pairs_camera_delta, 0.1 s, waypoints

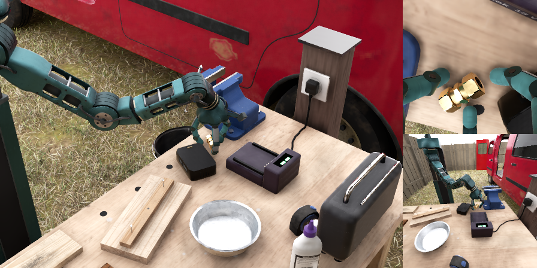R 32 29 1676, 0 80 59, -76 38 -52, 54, tips 0 -35 153, 30 18 152, -31 18 152. Camera 1980, 0 -80 -60

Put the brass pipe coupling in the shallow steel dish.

position x=+0 y=+0 z=+0 rotation rx=+0.4 ry=+0.4 rz=+0.3 grip=-1 thumb thumb_x=+0 thumb_y=+0 thumb_z=+0 index index_x=+0 index_y=+0 index_z=+0 middle middle_x=+1 middle_y=+0 middle_z=+0
